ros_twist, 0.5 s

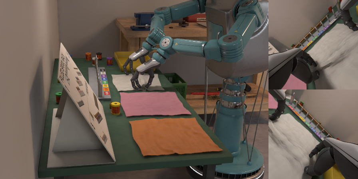R 579 47 15, 0 0 -100, 100 0 0, 43, tips 15 14 125, 21 56 125, 4 89 125. L 578 248 15, 1 1 -100, -100 0 -1, 25, tips 16 -33 121, 20 -63 123, 4 -83 125. Base. Camera 893 1704 535, -17 -92 -34, -98 17 3

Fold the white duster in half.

right_twist: {linear: {x: 0.000, y: 0.000, z: -0.001}, angular: {x: 0.00, y: 0.00, z: 0.00}}
right_gripper: {position: 0.036}
right_thumb: {thumb_x: 0.001, thumb_y: 0.008, thumb_z: -0.001}
right_index: {index_x: 0.000, index_y: -0.015, index_z: -0.001}
right_middle: {middle_x: 0.000, middle_y: -0.003, middle_z: 0.000}
left_twist: {linear: {x: 0.000, y: 0.000, z: -0.003}, angular: {x: 0.00, y: 0.00, z: 0.00}}
left_gripper: {position: 0.000}
left_thumb: {thumb_x: 0.001, thumb_y: -0.026, thumb_z: -0.010}
left_index: {index_x: 0.000, index_y: 0.032, index_z: -0.011}
left_middle: {middle_x: 0.001, middle_y: 0.030, middle_z: -0.007}
cmd_vel: {linear: {x: 0.000, y: 0.000}, angular: {z: 0.000}}
